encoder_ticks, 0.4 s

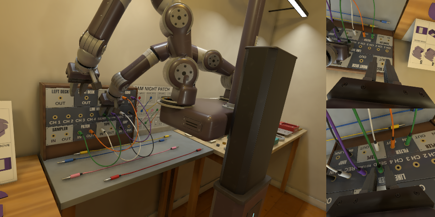R joints -59 66 0 69 119 -39 -74, 474 260 214, 64 0 -77, 0 100 0, 24. L joints 57 13 12 130 -90 -33 40, 356 428 334, 64 0 -77, 1 100 1, 22. Torso joints 830. Base. Camera -373 646 456, 72 -66 -21, -65 -75 12
1378,2795,2051,2832,3402,1606,1210,24,2700,2197,2182,3530,1019,1678,2501,22,830,0,0,2048

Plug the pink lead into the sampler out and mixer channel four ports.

1369,2766,2055,2857,3401,1599,1218,22,2700,2197,2182,3530,1019,1678,2501,22,830,0,0,2048
